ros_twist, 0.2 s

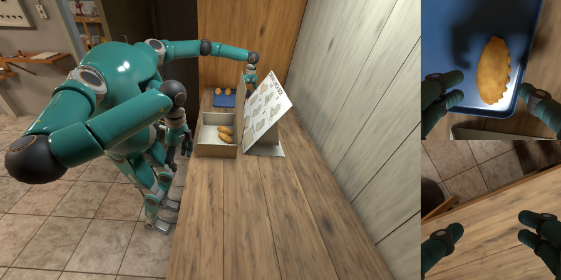R 348 -288 155, 0 0 -100, 17 99 0, 58, tips 0 -38 145, 12 37 147, -12 37 147. L 518 477 60, -1 1 -100, 96 27 -1, 58, tips 0 38 145, 12 -37 147, -12 -37 147. Base. Camera 542 -701 599, -17 76 -62, 97 23 2

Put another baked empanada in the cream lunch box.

right_twist: {linear: {x: 0.000, y: 0.000, z: 0.000}, angular: {x: 0.00, y: 0.00, z: 0.00}}
right_gripper: {position: 0.059}
right_thumb: {thumb_x: 0.000, thumb_y: 0.000, thumb_z: 0.000}
right_index: {index_x: 0.000, index_y: 0.000, index_z: 0.000}
right_middle: {middle_x: 0.000, middle_y: 0.000, middle_z: 0.000}
left_twist: {linear: {x: 0.009, y: 0.024, z: -0.085}, angular: {x: -0.03, y: 0.02, z: -0.14}}
left_gripper: {position: 0.048}
left_thumb: {thumb_x: 0.000, thumb_y: -0.025, thumb_z: 0.000}
left_index: {index_x: 0.000, index_y: 0.026, index_z: 0.000}
left_middle: {middle_x: 0.000, middle_y: 0.027, middle_z: 0.000}
cmd_vel: {linear: {x: 0.000, y: 0.000}, angular: {z: 0.00}}
